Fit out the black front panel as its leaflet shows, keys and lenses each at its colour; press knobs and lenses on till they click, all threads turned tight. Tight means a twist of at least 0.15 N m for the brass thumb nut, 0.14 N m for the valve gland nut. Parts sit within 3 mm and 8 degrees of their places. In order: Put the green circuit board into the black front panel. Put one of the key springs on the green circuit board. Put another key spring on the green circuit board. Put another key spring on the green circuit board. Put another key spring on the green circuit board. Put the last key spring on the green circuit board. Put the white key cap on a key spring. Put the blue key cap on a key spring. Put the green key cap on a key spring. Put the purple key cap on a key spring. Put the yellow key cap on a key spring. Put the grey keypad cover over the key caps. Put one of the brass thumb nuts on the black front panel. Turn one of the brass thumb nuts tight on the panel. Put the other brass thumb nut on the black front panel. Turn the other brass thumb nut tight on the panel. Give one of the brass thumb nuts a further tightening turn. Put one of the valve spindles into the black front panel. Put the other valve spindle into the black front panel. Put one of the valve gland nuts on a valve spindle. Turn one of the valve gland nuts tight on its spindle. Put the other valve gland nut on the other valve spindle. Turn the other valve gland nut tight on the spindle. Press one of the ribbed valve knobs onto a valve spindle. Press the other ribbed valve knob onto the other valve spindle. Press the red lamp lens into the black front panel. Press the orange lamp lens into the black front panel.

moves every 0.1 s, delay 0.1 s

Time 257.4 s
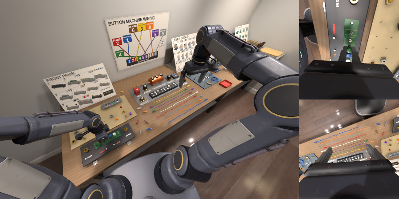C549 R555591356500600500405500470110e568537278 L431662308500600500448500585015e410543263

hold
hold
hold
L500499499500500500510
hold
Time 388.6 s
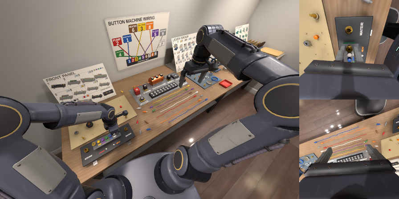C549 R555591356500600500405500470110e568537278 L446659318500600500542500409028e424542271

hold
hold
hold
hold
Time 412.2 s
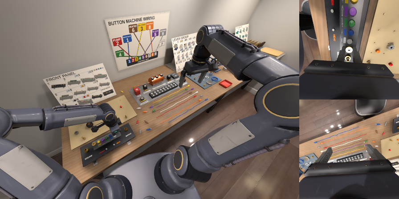C549 R555591355500600500405500470110e568537278 L446661318500600500450500587021e401555275

L500500499500540500500
L500500499500538500500
L500500499500524500500
L500500499500509500500
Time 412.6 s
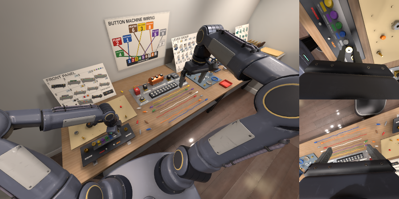C549 R555591355500600500405500470110e568537278 L447660318500600500502500600021e397558276

hold
hold
L500500499500499500510
L500500499500499500509
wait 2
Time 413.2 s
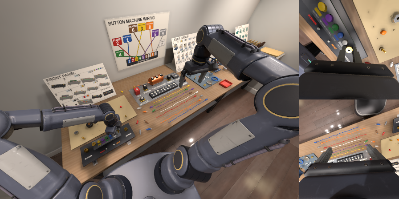C549 R555591356500600500405500470110e568537278 L447661318500600500506500600020e397558276

hold
hold
L500499499501497500500
L500499499501478500500
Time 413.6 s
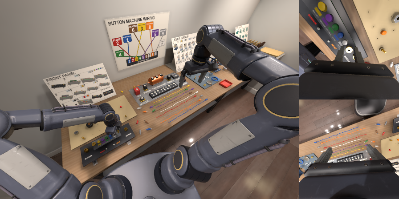C549 R555591356500600500405500470110e568537278 L447661318500600500504500600029e398558275

L500499499500457500500
L500499499500447499500e510491499
L500499499500446500500
L500500499500446500500
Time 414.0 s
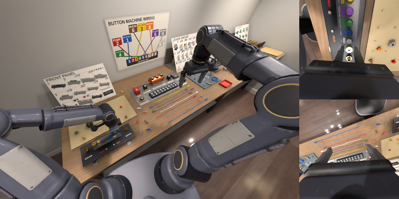C549 R555592356500600500405500470110e568537278 L447661318500600500438500578029e402554275

L500499499500449500500
L500499499500469500500
L500499499500488500500
hold
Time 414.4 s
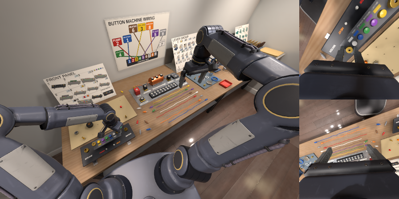C549 R555592356500600500405500470110e568537278 L447661318500600500408500539029e406551274

L500499499500501500471
L500500499
hold
hold
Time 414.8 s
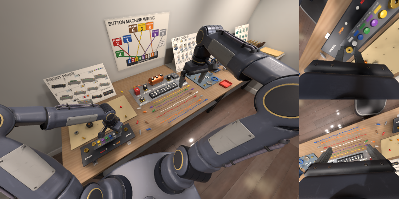C549 R555592356500600500405500470110e568537278 L447661318500600500408500540025e406551274

hold
hold
L500499499501503499500
L500499499501517499500
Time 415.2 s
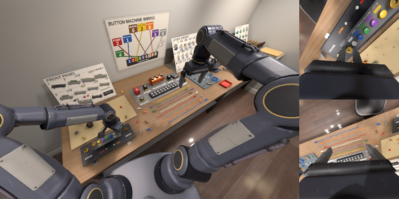C549 R555592355500600500405500470110e568537278 L446661318500600500409500541021e406551274

L500499499500532500500e490508502
L500499499500539501500
L500499499500539500500
L500500499500525500500
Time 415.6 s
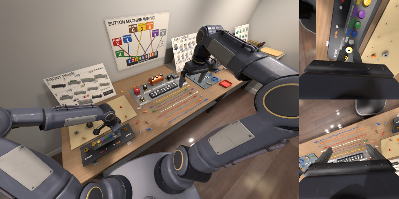C549 R555591355500600500405500470110e568537278 L446661318500600500441500581021e402554275

L500500499500509500500
hold
hold
L500500499500517500500
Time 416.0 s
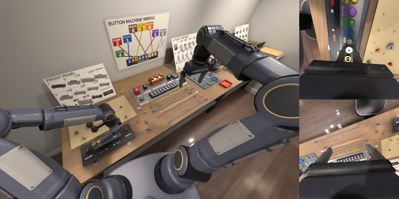C549 R555592356500600500405500470110e568537278 L446661318500600500447500585021e401554275

L500500499500534500500
L500500499500540500500
L500500499500539500500e489511502
L500500499500525500500
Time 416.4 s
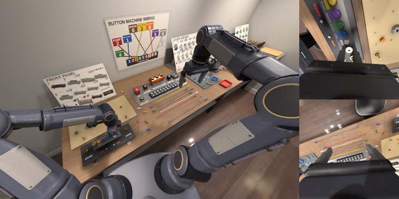C549 R555591356500600500405500470110e568537278 L446661318500600500498500600021e397558275

hold
hold
hold
L500500499500506500500
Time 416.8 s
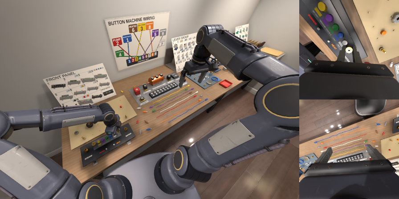C549 R555591356500600500405500470110e568537278 L446660318500600500506500600020e397558275

L500500499500511500500
L500500499500508500500
hold
hold
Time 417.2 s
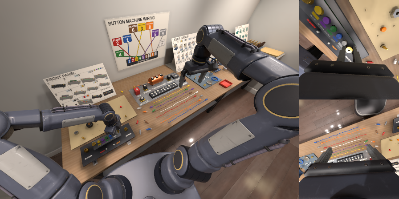C549 R555591356500600500405500470110e568537278 L446661318500600500515500599020e396559276

L500500499501507500500
L500500499501512500500
L500500499500509500500
hold
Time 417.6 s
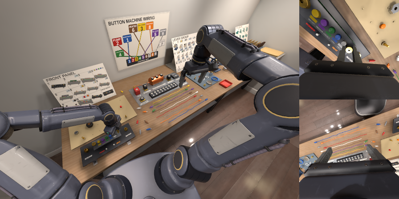C549 R555591356500600500405500470110e568537278 L446661318500600500525500597020e396559276

hold
L500499499500501500510
L500499499500501500509
hold
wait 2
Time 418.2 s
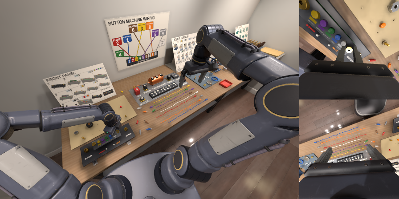C549 R555591355500600500405500470110e568537278 L446660318500600500526500597029e396559276

L500500499
hold
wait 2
L498485498500498500500
L495472496500494500500
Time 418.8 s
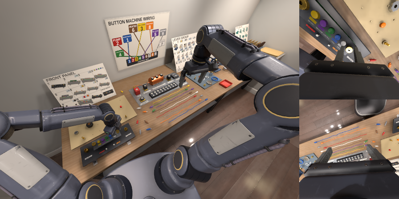C549 R555591355500600500405500470110e568537278 L446658317500600500525500597029e396558274

L484476489501479500500
L472488482500464500500
L467496478500457500500e502483463
L466498478500456500500
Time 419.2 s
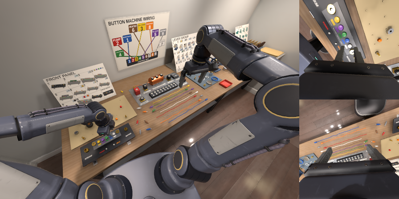C549 R555591356500600500405500470110e568537278 L436652311500600501479499598029e397550259

L466499478500456500500
L467500478500456500500
L467501478500456500500
L468503480500459500500
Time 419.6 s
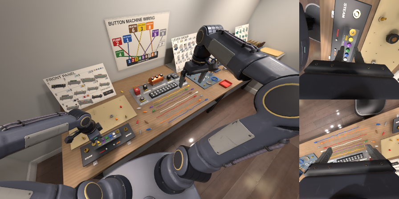C549 R555591356500600500405500470110e568537279 L422652302500600501424499564029e401544245

L478510485499471500500
L489517492499485500500
L496519497500494500500
L499516498
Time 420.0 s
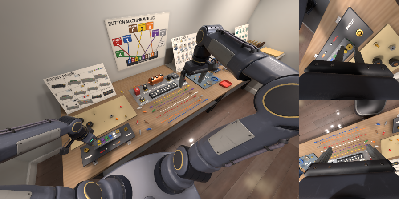C549 R555591356500600500405500470110e568537279 L415658299500600500408500539029e400544245

L500508499
hold
hold
hold
L500500499
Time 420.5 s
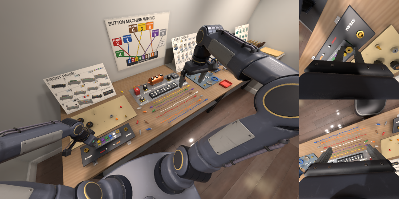C549 R555591356500600500405500470110e568537279 L415661298500600500408500540029e399545247

L500500499500500500471
hold
hold
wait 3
L501499499500511500500
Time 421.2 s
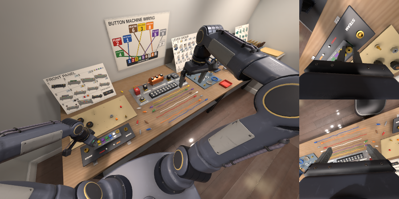C549 R555591356500600500405500470110e568537279 L415661298500600500408500540020e399545247

L501499499500531500500
L501499499500545500500e491505497
L501499499500549500500
L501499499500539500500
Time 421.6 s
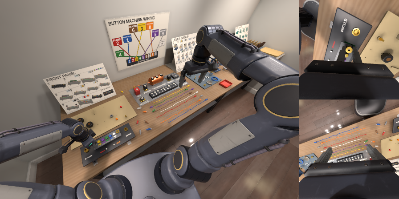C549 R555591356500600500405500470110e568537278 L415661298500600500436500577020e397547246

L501499499500519500500
hold
L500499499500502500500
hold
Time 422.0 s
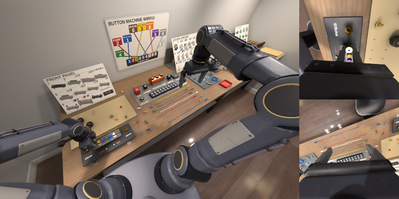C549 R555591356500600500405500470110e568537278 L415661298500600500457500590021e396547245

hold
hold
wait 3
L500498499500507500500
L500498499500513500500
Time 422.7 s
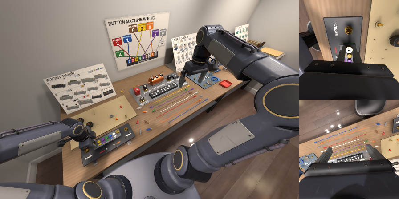C549 R555591356500600500405500470110e568537278 L415661298500600500459500591021e396548245

L501498499500510500500
hold
L501499499
hold
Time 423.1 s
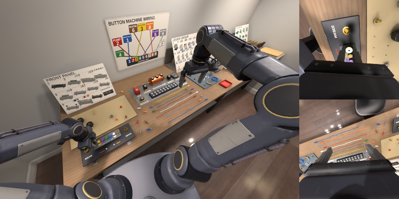C549 R555591356500600500405500470110e568537278 L415661298500600500469500595021e395548245

L501499499500502500500
L501499499500508500500
L501499499500513500500
L501499499500509500500
hold
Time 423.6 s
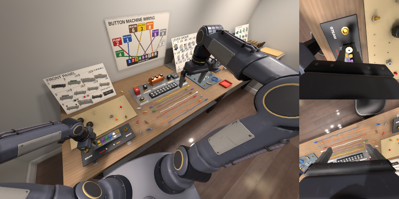C549 R555591356500600500405500470110e568537278 L415661299500600500480500598021e395548245

hold
L500499499500507500500
L500499499500513500500
L500499499500510500500
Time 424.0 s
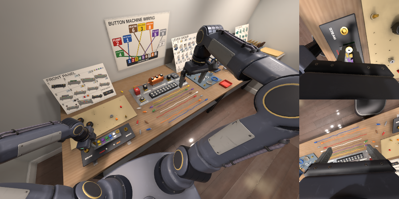C549 R555591356500600500405500470110e568537278 L415661298500600500488500599021e395548245

hold
hold
L500499499500508500500
L500499499500513500500
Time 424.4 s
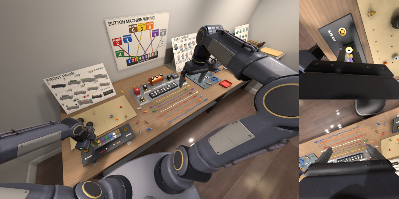C549 R555591356500600500405500470110e568537278 L415661298500600500494500600020e394548245

L500499499500510500500
hold
hold
L501499499500501500510
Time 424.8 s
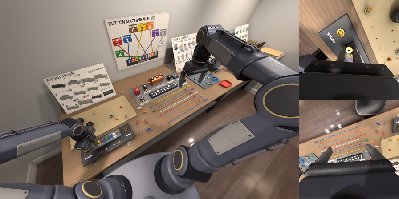C549 R555591356500600500405500470110e568537278 L415661298500600500505500600020e394549245

L501499499500501500509
hold
hold
hold
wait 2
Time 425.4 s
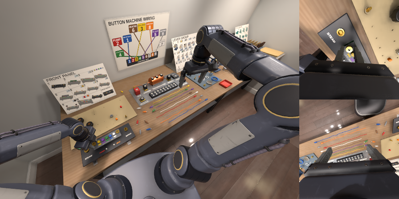C549 R555591356500600500405500470110e568537279 L415660298500600500506500600029e394549245

hold
L499486499501499500500
L497474500501495500495
L491477503500481500500
L486487507500466500500
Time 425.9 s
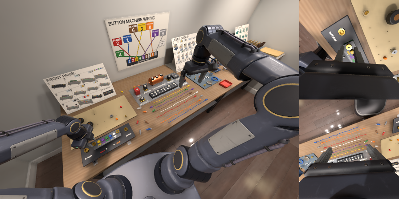C549 R555591356500600500405500470110e568537279 L413653299500600501492499600029e399545240

L482495509500460500500
L481498508500458500500
L481500508500457500500e494504505
L482499508500458500500
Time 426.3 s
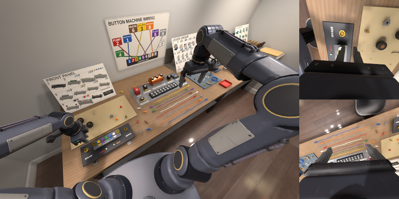C549 R555591356500600500405500470110e568537279 L405652303500600500436500577024e398545241

L481499508500457500500
L482499508500457500500
L482500508500457500500
L482500508501459500500
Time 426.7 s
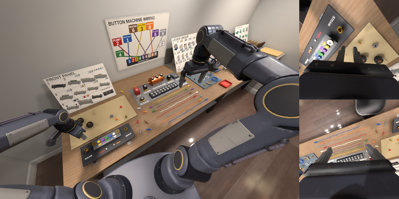C549 R555591356500600500405500470110e568537279 L397652307500600500403500523024e397546244

L481500508501458500500
L482502508500459500500
L484512507500462500500
L487522506500469500500
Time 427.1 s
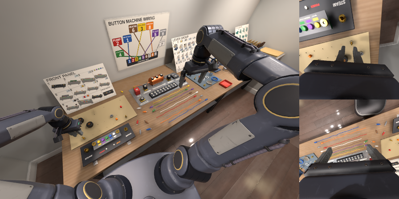C549 R555591356500600500405500470110e568537278 L390654311500600500407500464024e396548248

L492526503500480500500e487513515
L497523501500492501500
L500514499
hold
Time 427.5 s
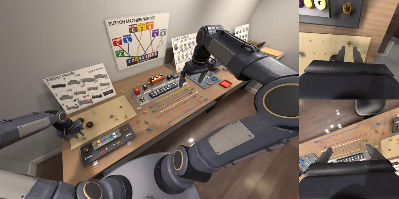C549 R555591356500600500405500470110e568537278 L388664312500600500415500447024e392552254

hold
hold
L500506499
L500514499
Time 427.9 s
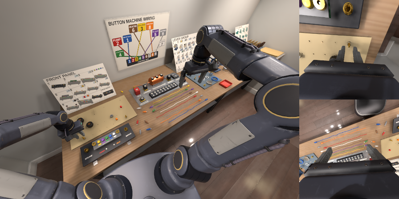C549 R555591356500600500405500470110e568537278 L387664312500600500415500448024e391553254

L500516499
L501513499
L501507499
hold
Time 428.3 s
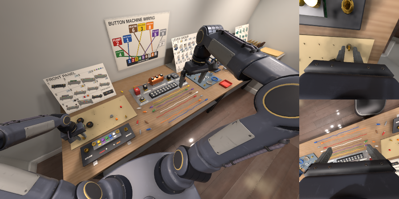C549 R555591356500600500405500470110e568537278 L388670312500600500415500448024e390555257

hold
L500499499500500499476
hold
hold
hold
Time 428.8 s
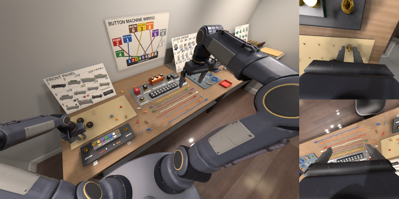C549 R555591356500600500405500470110e568537278 L388670312501600500415500448024e389555257

hold
hold
hold
hold
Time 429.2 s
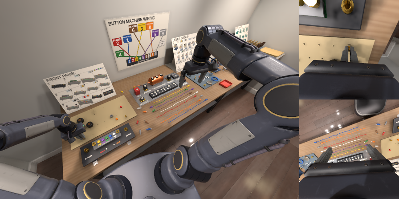C549 R555591356500600500405500470110e568537278 L388670312501600500415500448005e389555257

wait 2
L500486499
L501473498
L505462493
L511460486500500500500
